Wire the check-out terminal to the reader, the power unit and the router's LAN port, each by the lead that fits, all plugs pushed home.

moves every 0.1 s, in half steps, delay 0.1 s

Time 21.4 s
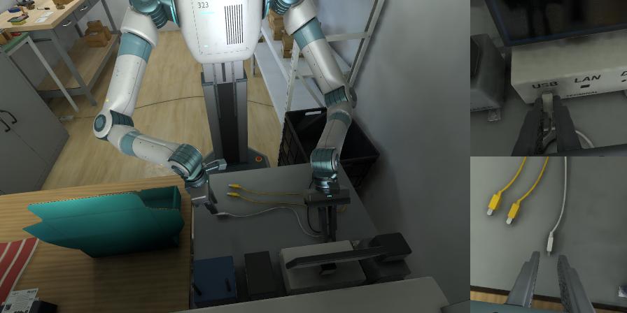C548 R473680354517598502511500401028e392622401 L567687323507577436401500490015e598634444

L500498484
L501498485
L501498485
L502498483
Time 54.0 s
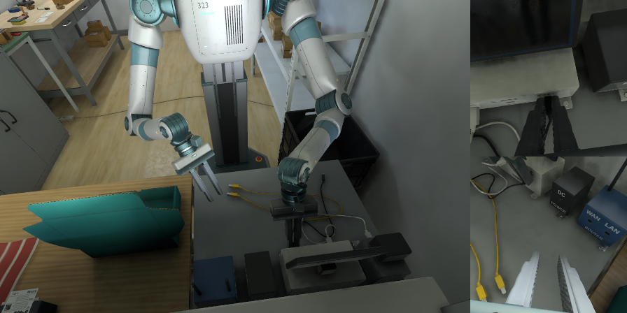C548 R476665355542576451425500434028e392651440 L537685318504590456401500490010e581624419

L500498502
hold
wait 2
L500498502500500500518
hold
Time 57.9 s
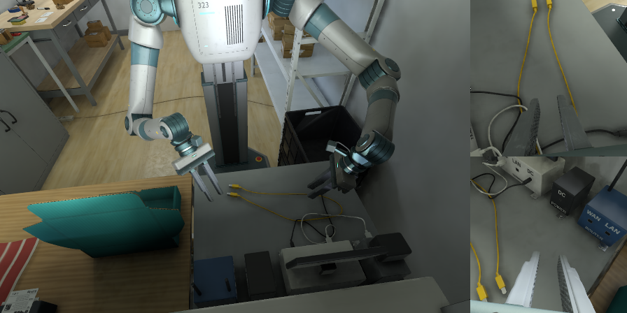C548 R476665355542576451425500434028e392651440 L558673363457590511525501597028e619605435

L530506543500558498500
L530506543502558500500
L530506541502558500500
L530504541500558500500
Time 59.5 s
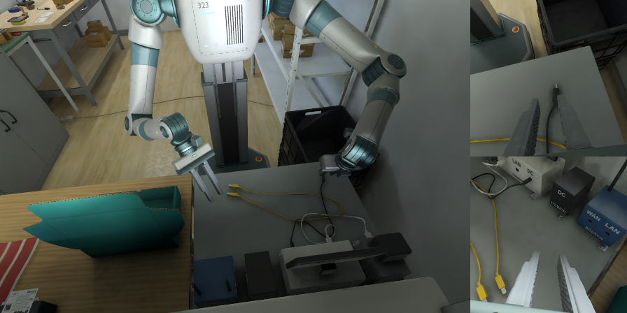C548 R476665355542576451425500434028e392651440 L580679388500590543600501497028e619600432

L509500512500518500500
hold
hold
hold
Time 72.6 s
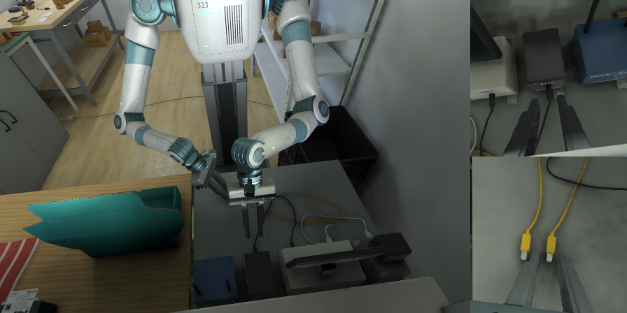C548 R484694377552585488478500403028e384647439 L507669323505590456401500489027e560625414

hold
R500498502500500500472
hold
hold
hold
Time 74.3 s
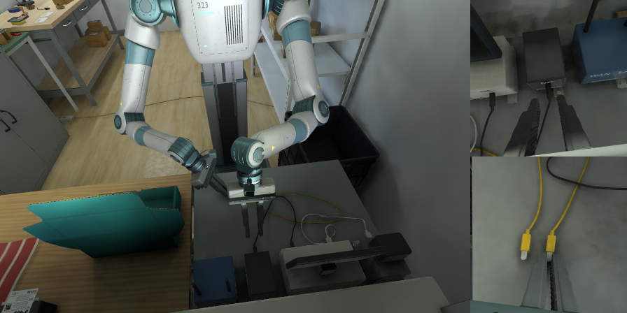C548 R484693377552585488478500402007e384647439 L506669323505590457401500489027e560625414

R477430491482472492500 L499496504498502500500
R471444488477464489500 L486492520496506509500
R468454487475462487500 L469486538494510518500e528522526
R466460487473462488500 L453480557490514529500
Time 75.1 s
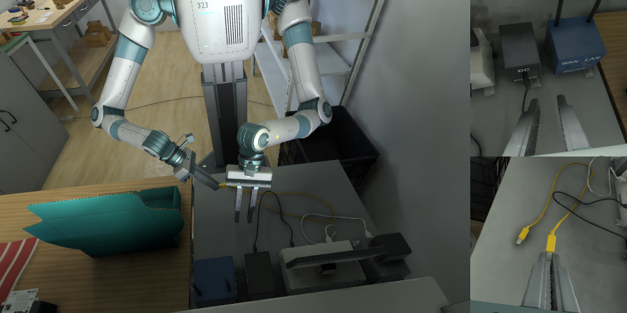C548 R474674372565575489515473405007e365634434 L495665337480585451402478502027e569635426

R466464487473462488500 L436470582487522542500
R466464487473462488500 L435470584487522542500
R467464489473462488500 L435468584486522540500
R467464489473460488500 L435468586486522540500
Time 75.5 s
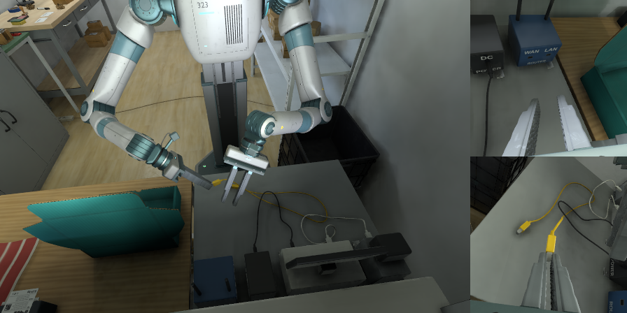C548 R469669370571570493532459414007e360629434 L486660349457575449410459515027e573641436

R467464489471460490500 L437468586486522540500
R467464489471460490500 L439468583488522539500
R467464489473462490500 L442468580488522539500
R465466489473462490500 L448470571489520535500
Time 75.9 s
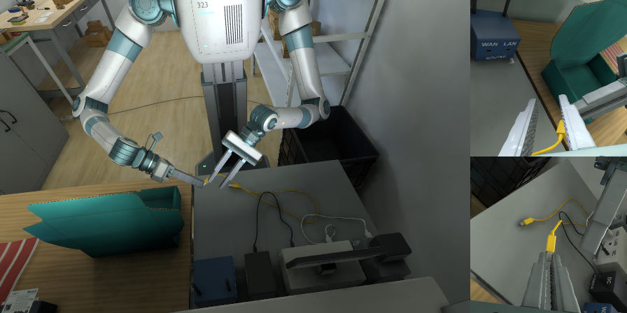C548 R463663368577564499547444432007e356625433 L474655363436558451424441529033e577648449

R467466491475462489500 L460474560490516529500
R472470492477466491500 L476482538494510518500
R476476495482472492500
R485484497489482494500
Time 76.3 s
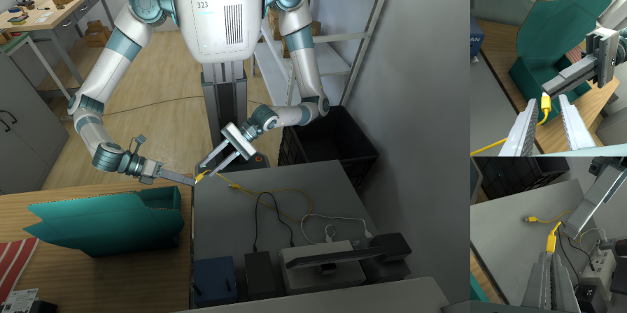C548 R457658366580560507556432453007e355622431 L467651373422543455439431540033e579650457

R494490499493492497500
hold
hold
hold
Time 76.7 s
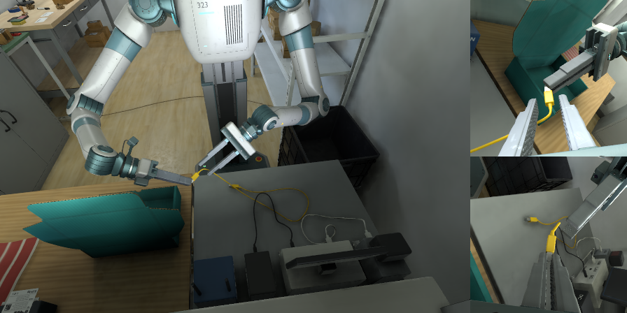C548 R455656365580558510557428461007e355621430 L466651374421542455440431540033e580650457

L481512496502498500500
L463524490504496499500
L450530487503496497500
L454528488503496497500
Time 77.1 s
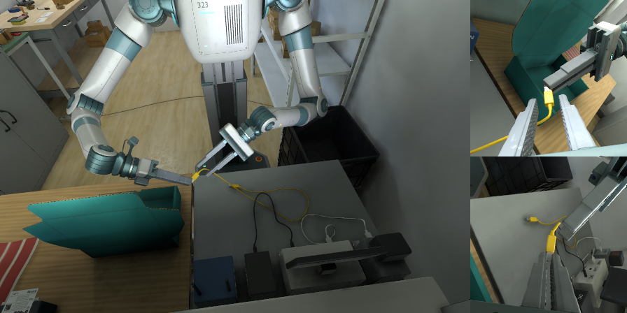C548 R455656365580559510557428461007e355621430 L464653373422543455440430539033e576651457

L465520491
L476514495
L489506496500498500500
hold
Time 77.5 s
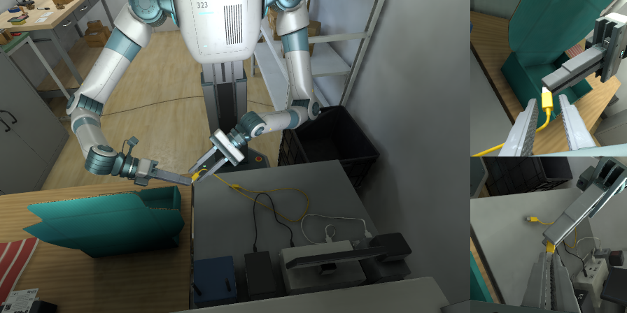C548 R455656365580559510557428461007e355621430 L457657371423545455438431537033e569653456

hold
hold
L501498504500500500466
hold
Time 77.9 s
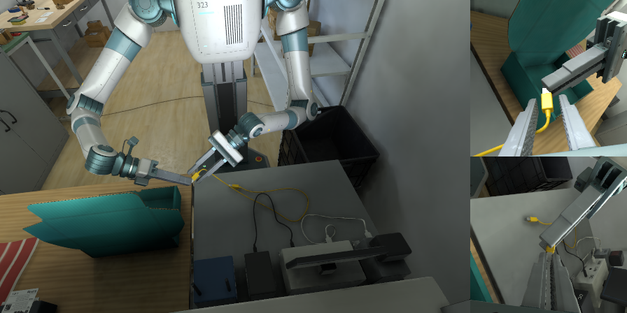C548 R455656365580559510557428461007e355621430 L456658370423545454438431536019e568654456

hold
L500498502500500500500
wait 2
R502498502500500500521
hold
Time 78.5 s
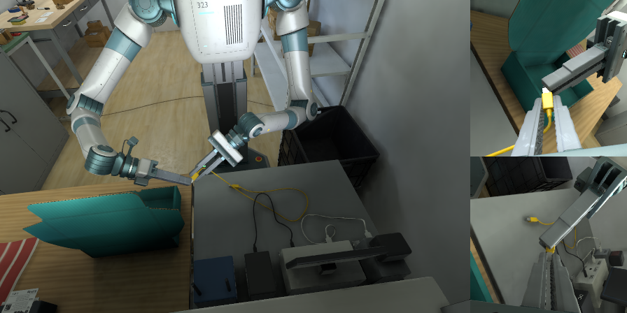C548 R455656365580559510557428461007e355621430 L456658370423545454438431536015e568654456

hold
hold
R496496501
R487490497
R475484491
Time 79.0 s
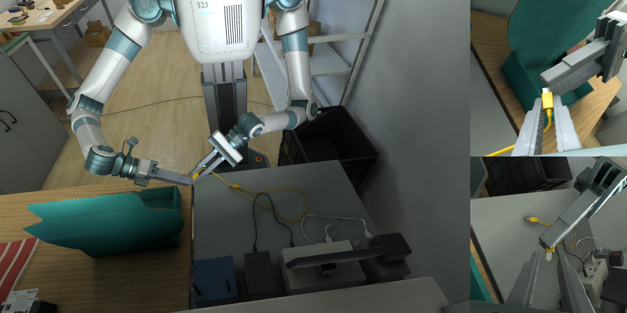C548 R455656365581558510557428461028e355621430 L456658370423545454438431536015e568654456

R464476487
R462478486502506502500 L507502503499498496500
R462484484505518505500 L517508502498494492500
R470494484510530508500 L525516490495486485500
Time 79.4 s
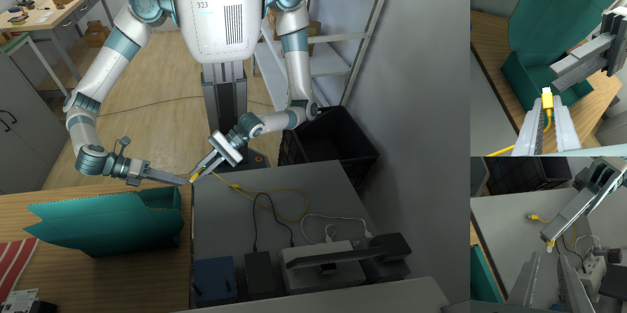C548 R449653363580559510557428460028e353619430 L456658370424545454437431536015e568654456

R477502487515538511500 L524526468493480477500e467508501
R481506490517542511500 L520532444491474469500e446508487
R483510489517544511500 L517538429490472465500
R483512487517544511500 L518540422490470465500
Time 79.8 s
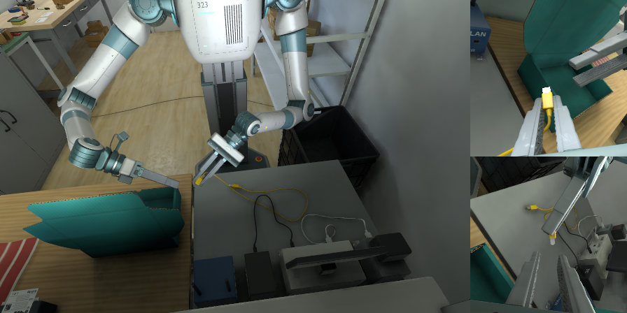C548 R444653360578563499551435444028e348616434 L459662366434552445427440532015e563655457

R483512489517544511500 L518538422490470465500
R483510489518544508500 L518538422490470465500
R484510491520544506500 L518542424490470463500
R482510492519544504500 L516546425490470463500
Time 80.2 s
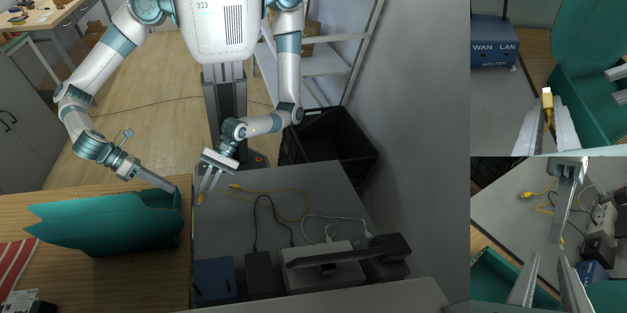C548 R441656358572568486538444426028e344613437 L462669352456560433412458521015e551655453

R484510491519544502500 L516550425490470463500
R484510491519544502500 L518550424490470465500e416480465
R484510493521544502500 L518550426490470465500e418472461
R482510492520546500500 L516548427490472465500e429462446
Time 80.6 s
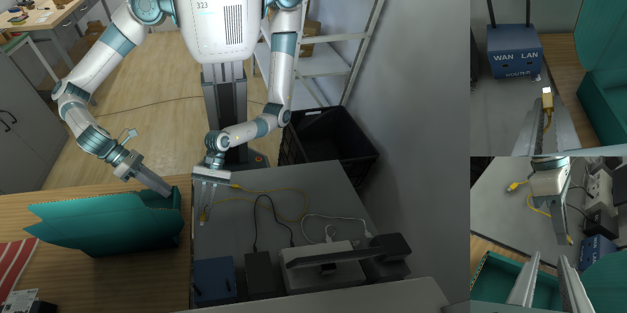C548 R437658356565572475514456411028e342613440 L465679337484562423402481505015e533652447

R484508491520546498500 L514548425491474467500e441450427
R482510492520544496500 L515542427492480475500e461444416
R484510493520544496500 L514534435495488485500e475448426
R484510493519544494500 L512522454
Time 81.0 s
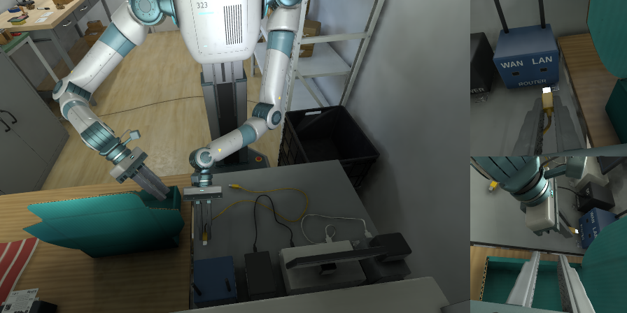C548 R435660354559574468492466406028e342613442 L467686326505559419400497492015e526646438

R485508495519544494500 L509510475
R485508495519544492500
R485508495519544492500
R484510493516544490500
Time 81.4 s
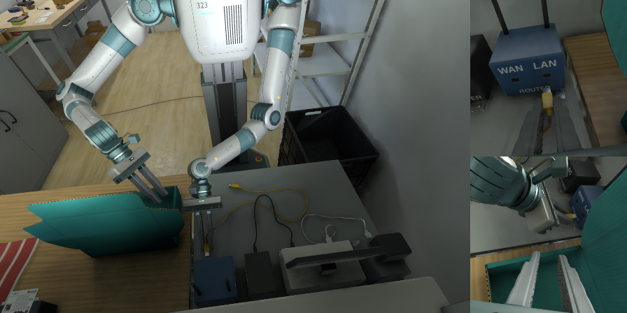C548 R431662353552576461464479409028e343616445 L468690319508558419401500490015e525642432

R482510492516544488500
R484508493513544487500
R484508493513544487500
R487506495511540487500
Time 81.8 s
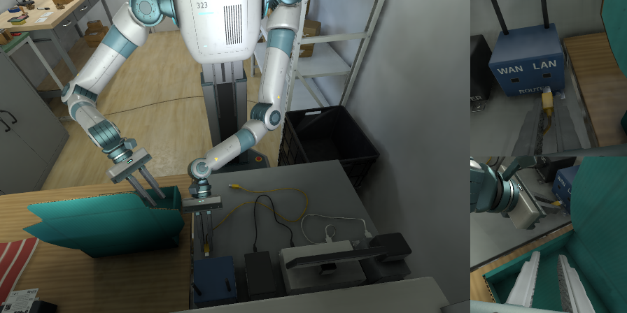C548 R428664351547577456443489419028e344619447 L468690319508558419401500490015e525642432

R487506495512534489500
R491504498508526492500
hold
hold
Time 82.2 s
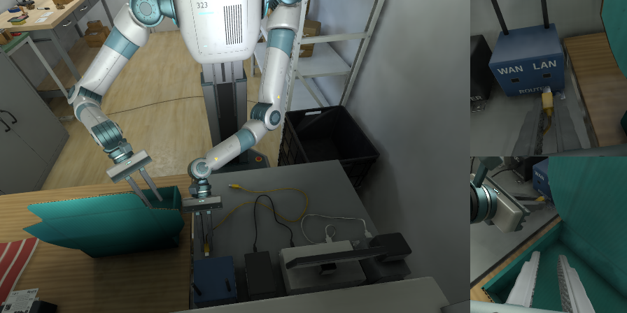C548 R426665350543577452426499433028e346623449 L468690319508558419401500490015e525642432

hold
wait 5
L500496500
L499492496
L501490494
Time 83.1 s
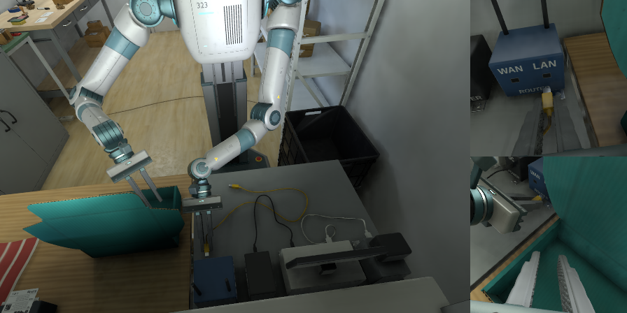C548 R426665350542577452424500434028e347624450 L468690319508558419401500490015e525642432

L500490492
L500490492
L500490490
L502492489
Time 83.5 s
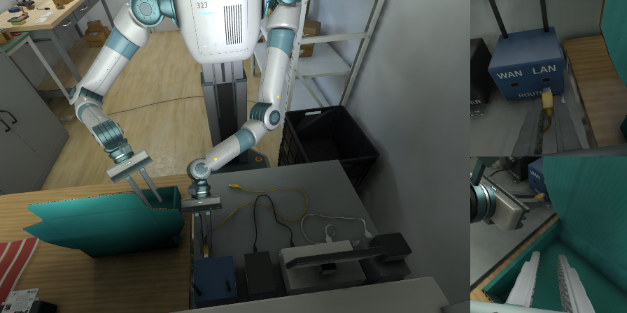C548 R426665350542577452424500434028e347624450 L468688318508558419401500490015e524641431

L501494487
L501494487
L502494489
L504496491
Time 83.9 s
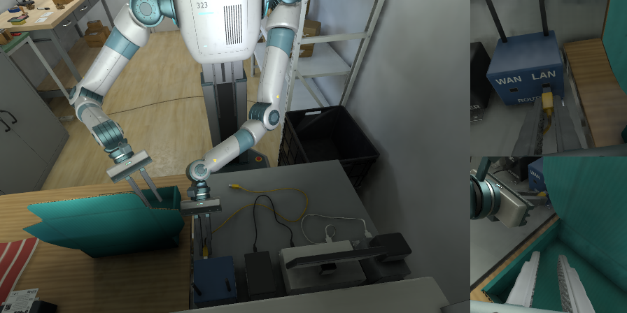C548 R426665350542577452424500434028e347624450 L468688315508558419401500490015e523639429

R503496503 L504498491
L504498491
L502496491
L502496489
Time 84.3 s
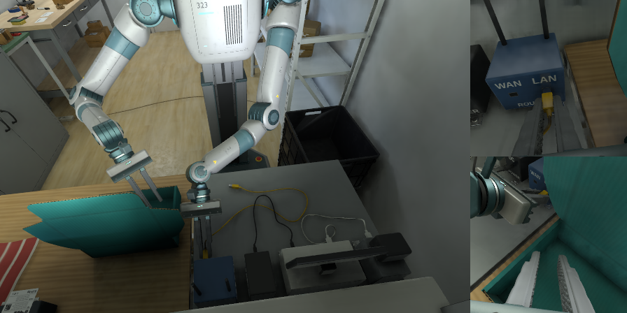C548 R426665350542577452424500434028e347624450 L468687313508558419401500490015e522638428

L504498489
L504498489
L502498489
L503498487
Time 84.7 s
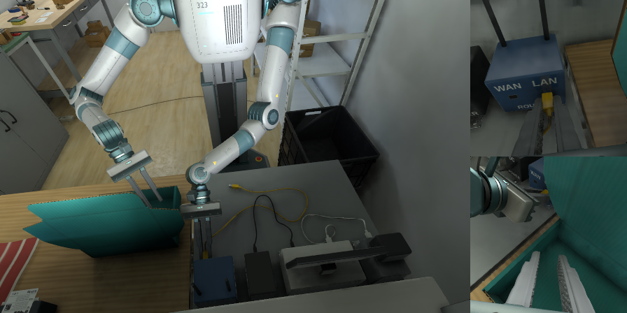C548 R426665350542577452424500434028e347624450 L468687312508558419401500490015e522637427

L503498487
L503498485500500500500
L503498485
L503498487
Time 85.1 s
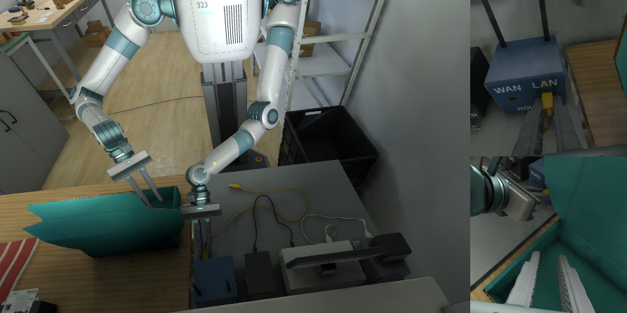C548 R426665350542577452424500434028e347624450 L468687311508558419401500490015e521637427

L503498487
L504498483
L504498481
L502498500
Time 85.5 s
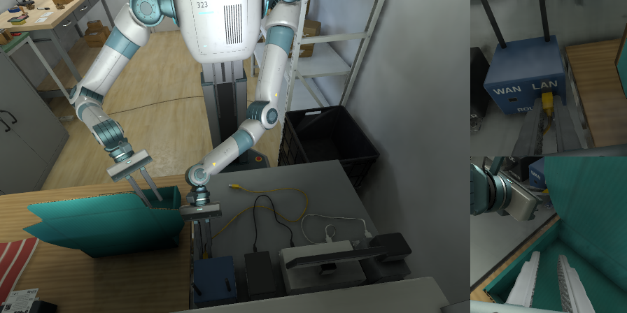C548 R426665350542577451424500434028e347624450 L468687311509559420401500489015e520636426

hold
hold
hold
hold
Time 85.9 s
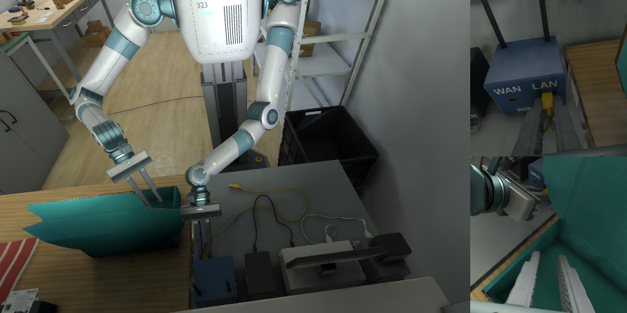C548 R426665350542577452424500434028e347624449 L468687311509558419401500489015e521637427

hold
L501498504
L501498506
hold
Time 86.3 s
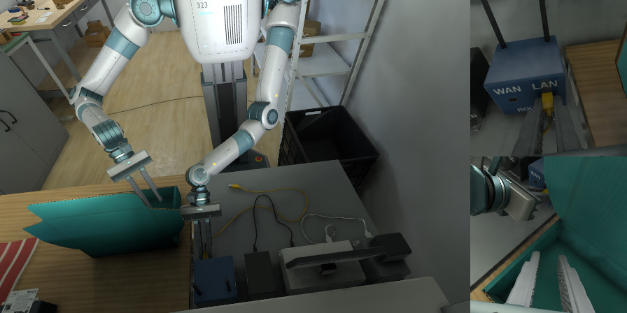C548 R426665350542577452424500434028e347624450 L468687311509558419401500489015e521637427

L502496508
hold
hold
hold
L503496503
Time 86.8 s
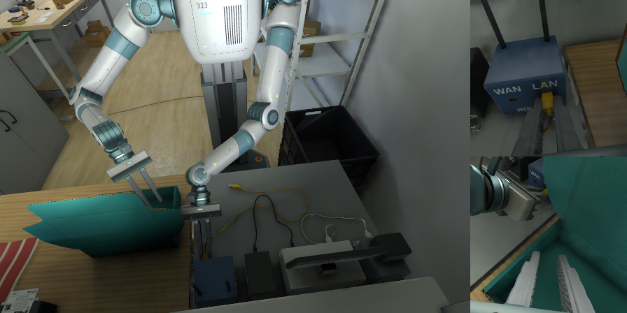C548 R426665350542577452424500434028e346624450 L468687311508558419401500490015e521637427

hold
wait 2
L502498502
hold
hold
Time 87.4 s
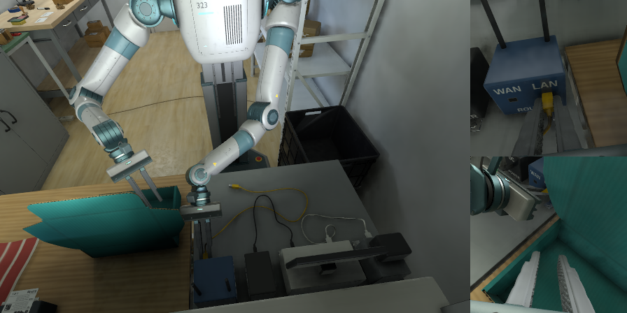C548 R426665350542577452424500434028e346624450 L468687311508558419401500490015e521637427

hold
L502498502500500500514
L503498503500500500513
hold
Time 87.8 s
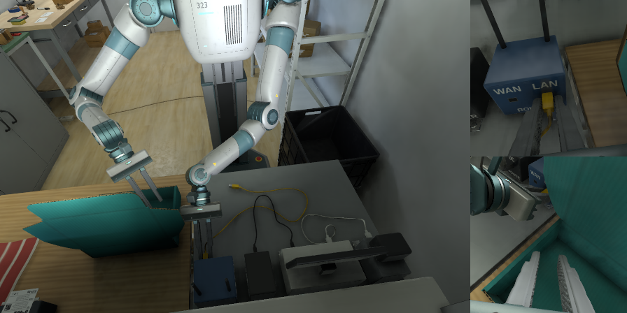C548 R426665350542577452424500434028e347624450 L468688311508558419401500490029e521637427

L500496502
L501494506
L500484516
R508498507500498500500 L499472533
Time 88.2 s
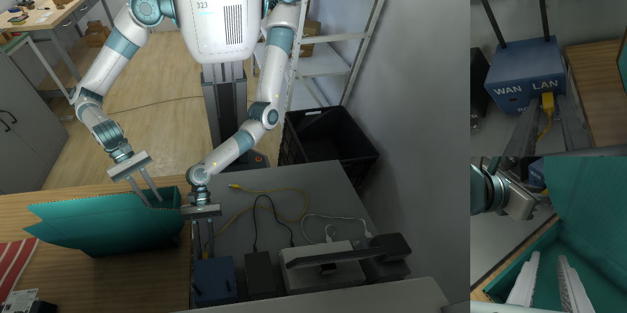C548 R426665350542577452424500434028e347624450 L468687312508558419401500490028e522637427

R529504520500490502500 L496458548
R553510537501482504500 L499446560
R577516552503474505500 L512438571503504503500
R592520564503468505500 L530436577505510505500e569536534
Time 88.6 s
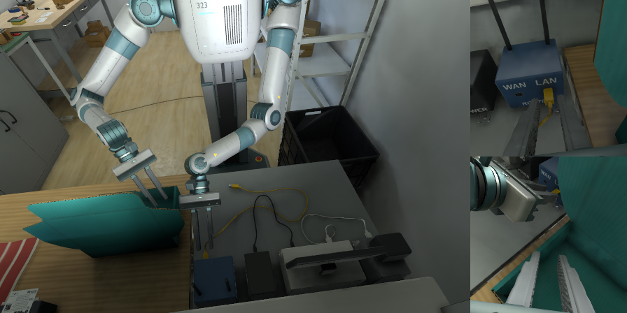C548 R431666354544578455429499430028e347624449 L468680319508559419400500490028e524641431

R603522569503466505500 L556442584508518508500e606536536
R606524573504464507500 L576450585510524510500e631532536
R609524574504462507500 L591452586513528511500e648522537
R607524575504462507500 L595454585513530513500
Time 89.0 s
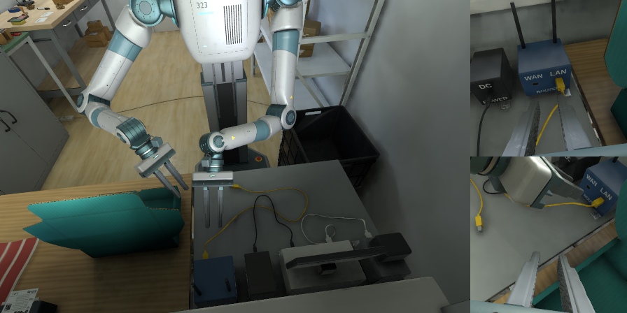C548 R448671365549580466444498417028e353629446 L477671333497563422400495501028e540647437

R604526573504462507500 L597454585513530513500
R602528574506464507500 L597456585515532513500
R600526570505464505500 L597456587515532513500
R595526567503466505500 L597454587515532513500e658462537
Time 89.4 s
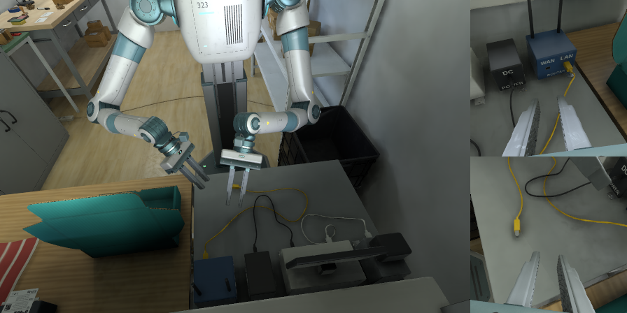C548 R468676378552583480466499406028e365636439 L495662349476568431403486520028e572648446

R583522559503470505500 L596454589516532515500e659452541
R566516549503476503500 L598454589516532515500e659440544
R540510532 L598454589516532515500e655430552
R518504516 L598452589515530513500e650418557
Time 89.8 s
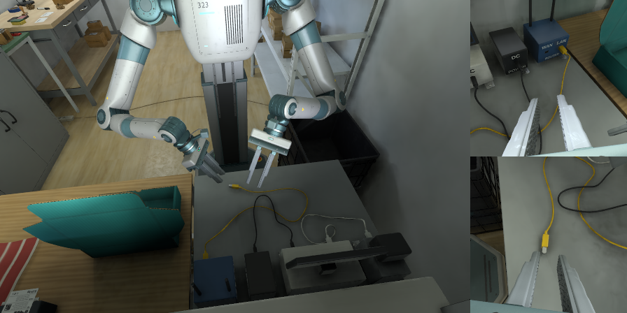C548 R480679386552585489480500402028e372639436 L510656362461571441409477534028e592642452

R505500505500498500500 L593452588515530513500e643410562
L589454585513530513500e629406564
L578460575513526513500
L564466559511520512500
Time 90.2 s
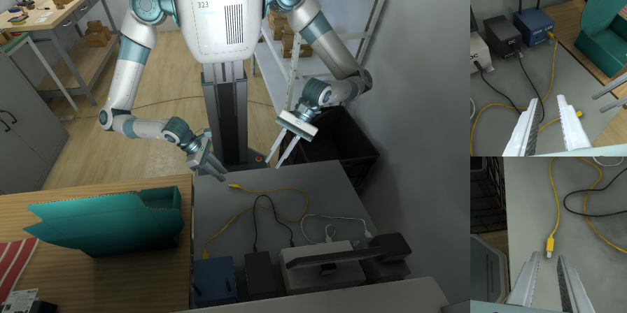C548 R481680387552585490482500402028e373640435 L525649377446572455418468547028e617628462

L541476536508514507500
hold
hold
hold
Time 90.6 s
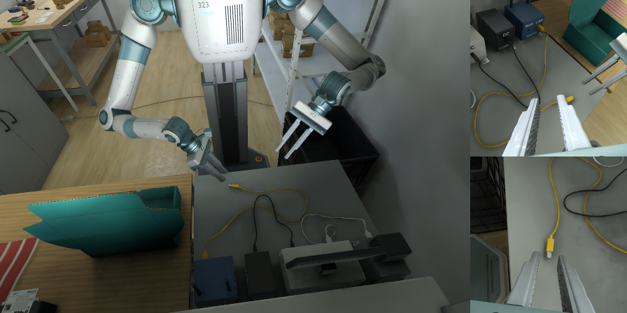C548 R481680387552585490482500402028e374640435 L532645383441571463423463551028e628618469

hold
R498498502
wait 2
R496500501 L498500502
hold
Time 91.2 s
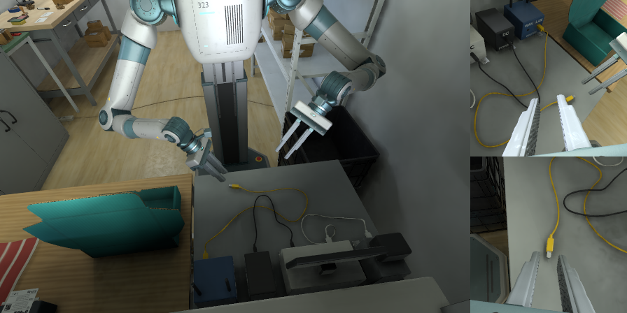C548 R481680387552585490482500402028e373640435 L532645383441571463423462551028e628618468

hold
hold
R500502502
R506524501
R516550498
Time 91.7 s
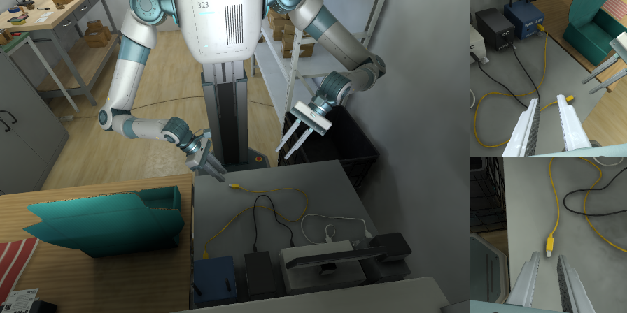C548 R481680387552585490482500402028e373639435 L532645383441571463423462551028e628618469

R520564498
R520562496
R516548497
R510534498
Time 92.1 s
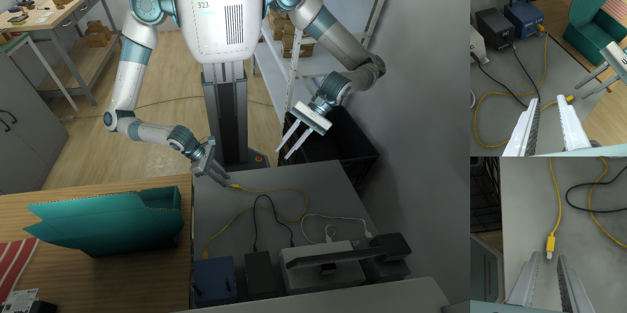C548 R484689386552585491482500402028e376642437 L532645383441571463423462551028e628618469

R506520501
hold
hold
R498498500500498502500
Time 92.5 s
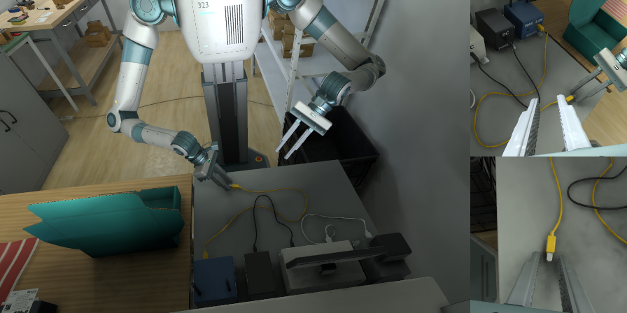C548 R485694386552585490482500402028e378644438 L532645383441571463423462551028e628618469

R498498500500498502472
hold
hold
hold
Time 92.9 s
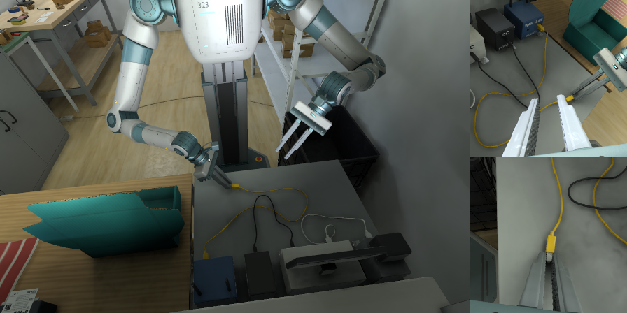C548 R485694386552585491483500401007e379644437 L532645383441571463423462551028e628618469

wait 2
R500468502498500498500 L496502501
R504440499495496497500 L494506499
R511424493486488493500e494488483 L491510498
R520432489477480491500 L491512498
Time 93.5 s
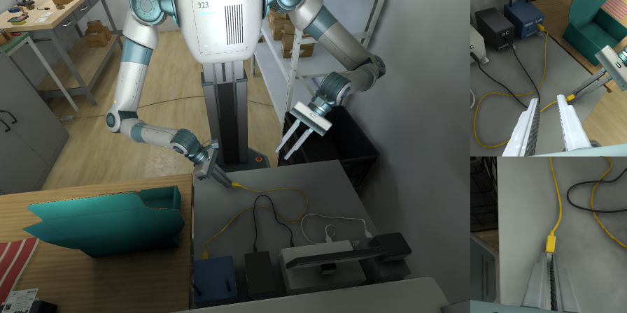C548 R485690386552585490483499401007e378643436 L532646383441571463423462551028e627618468

R526448486471474488500 L491512498
R529460483468472487500 L489512498
R529468483466472485500 L489512498498500500500
R530470485466472485500 L489514498
